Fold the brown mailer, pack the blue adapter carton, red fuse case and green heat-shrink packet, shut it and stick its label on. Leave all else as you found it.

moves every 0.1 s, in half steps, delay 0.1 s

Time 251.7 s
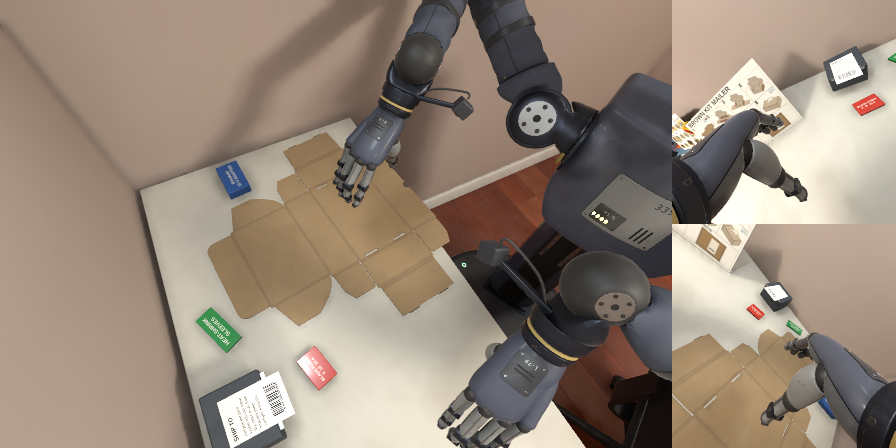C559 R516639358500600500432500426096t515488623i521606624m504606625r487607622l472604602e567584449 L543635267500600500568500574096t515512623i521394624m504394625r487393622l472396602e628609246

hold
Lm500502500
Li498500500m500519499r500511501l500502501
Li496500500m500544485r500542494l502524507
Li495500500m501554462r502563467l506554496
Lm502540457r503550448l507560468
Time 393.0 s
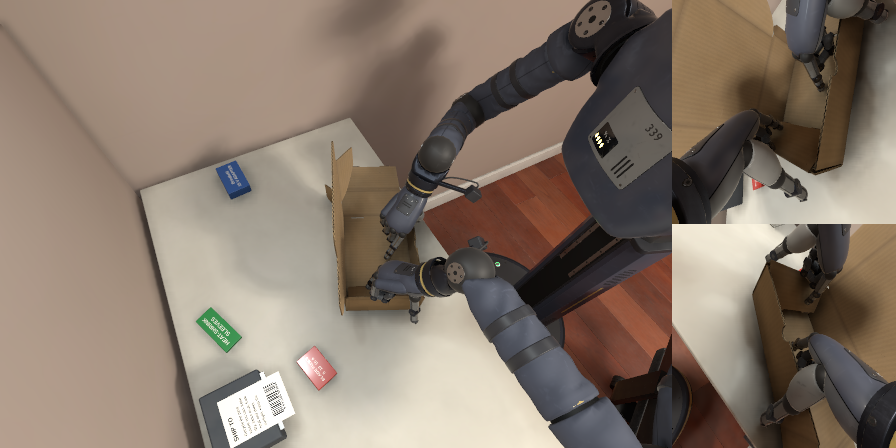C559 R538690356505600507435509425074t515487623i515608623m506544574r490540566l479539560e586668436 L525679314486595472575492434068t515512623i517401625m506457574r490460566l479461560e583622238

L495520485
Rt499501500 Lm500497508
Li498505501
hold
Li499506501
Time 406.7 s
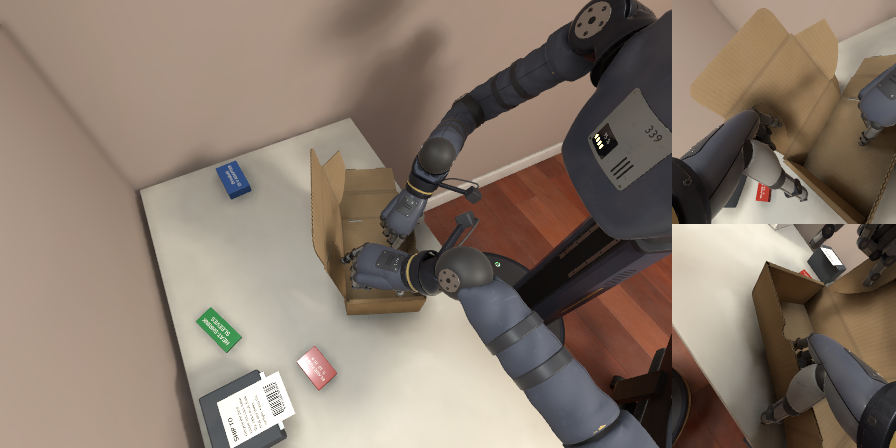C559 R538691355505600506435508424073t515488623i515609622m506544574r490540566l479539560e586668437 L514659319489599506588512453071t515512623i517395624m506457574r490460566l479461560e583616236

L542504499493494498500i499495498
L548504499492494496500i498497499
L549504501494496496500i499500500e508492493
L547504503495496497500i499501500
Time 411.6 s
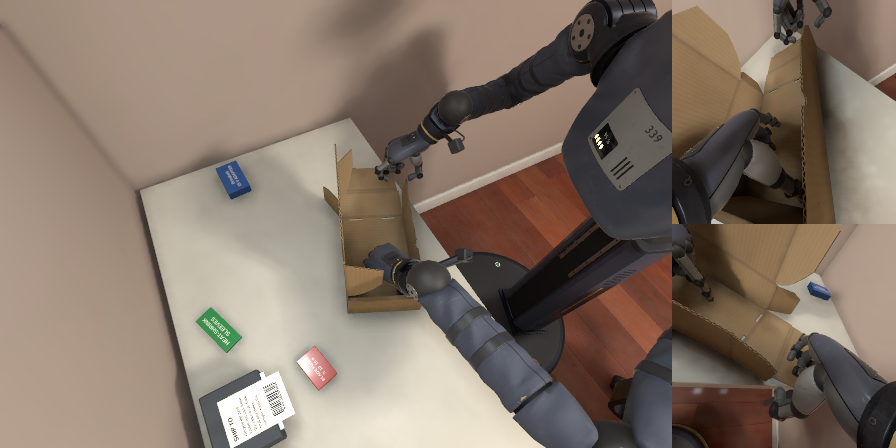C559 R539688395500599483400499496029t516517607i516577607m506543574r490540566l478539559e618669456 L526691332498600499546500411074t515514623i515393623m506457574r490460566l479461560e577626245

R473506456 L503528495i503509503
R451502472 Lt501494502i503510503
R437502483 Lt500493502i502511503
R434500480 Lt500493502i502513503
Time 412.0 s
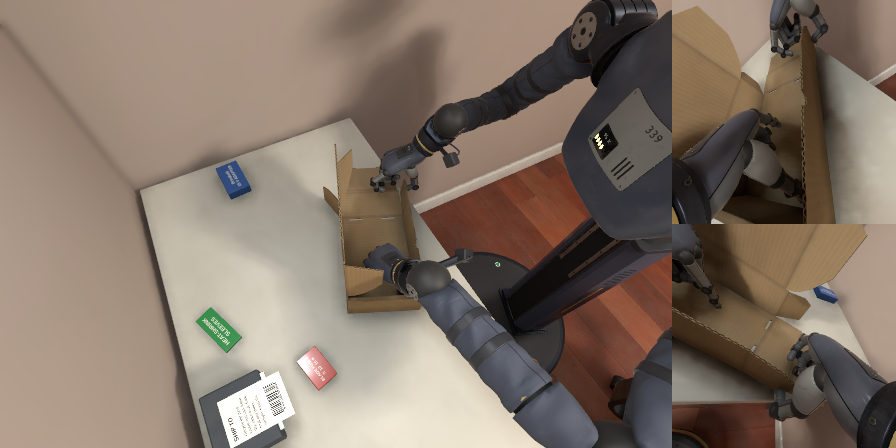C559 R532689387500599483400499496029t516517607i516577607m506543574r490540566l478539559e609672448 L526691332497600499546500411073t515514623i515394623m506457574r490460566l479461560e577626245

R441500469 Li502514504
R450502458 Lt500492502i502514504
R462504447 Lt500491503
R474510441
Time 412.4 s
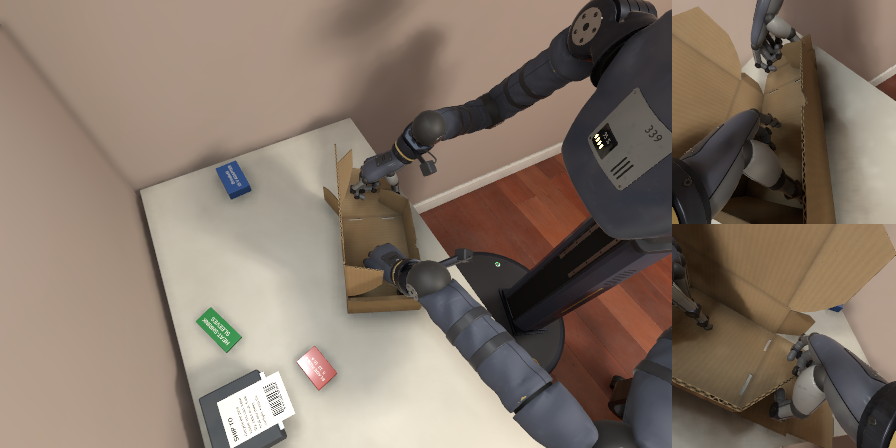C559 R521689380500599483400499495029t516516607i516577607m506543574r490540566l478539559e599673438 L526691333497600499546501411074t515514622i515395624m506457574r490460566l479461560e577626245

R490514438t501500500 Lt500490503
R505514437
R503508472 Lt500490503
R489500529e498492526 Lt500489503
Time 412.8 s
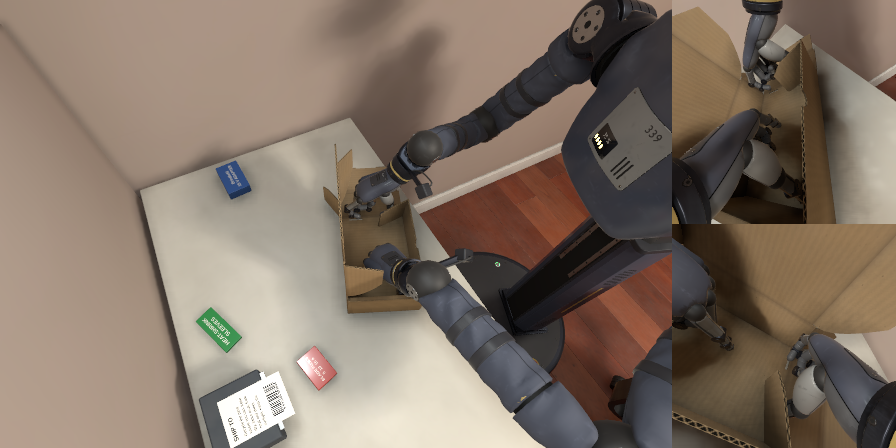C559 R520691367500598483400499495029t515517607i516577607m506543574r490540566l478539559e597675430 L526691333497600499546501411073t515514622i515395624m506457574r490460566l479461560e577626245

R475496571
R471494585
R471496585 Lt500489503
R473494585
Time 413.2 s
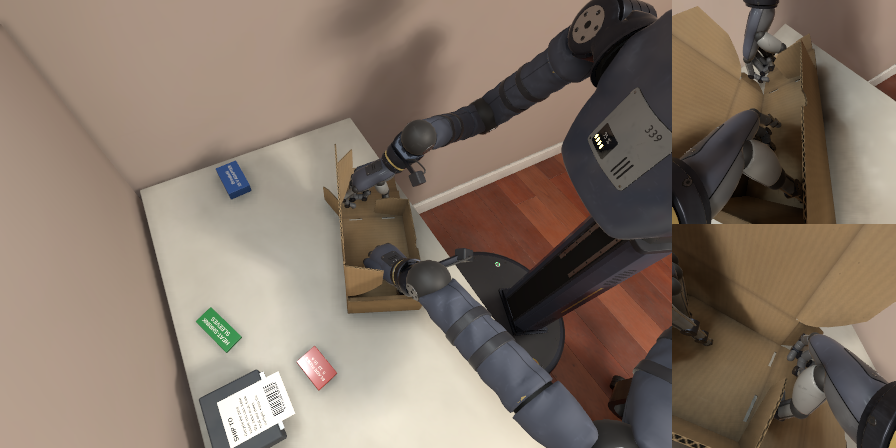C559 R516690382500598483400499495029t516517607i516577607m506543574r490540566l478539559e597671442 L526691333497600499546501411073t515514623i515394624m506457574r490460566l479461560e577626245

R465496566
R449500536 Lt500488503
R435502515
R433502507
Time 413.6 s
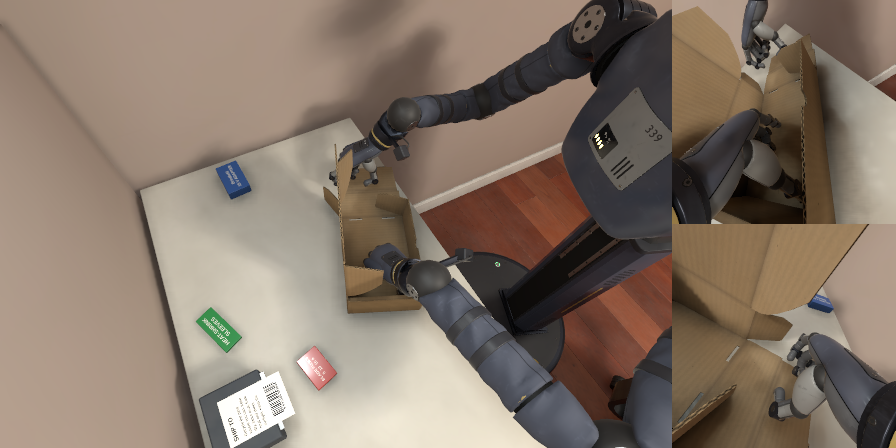C559 R509689393500598483400499495029t516517607i516577607m506543574r490540566l478539559e595668446 L526691333497600499546500411073t515513623i515394624m506457574r490460566l479461560e577626245

R435502502
R439502493
R453502480 Lt500487503
R480502460 Lt500488503i503514504
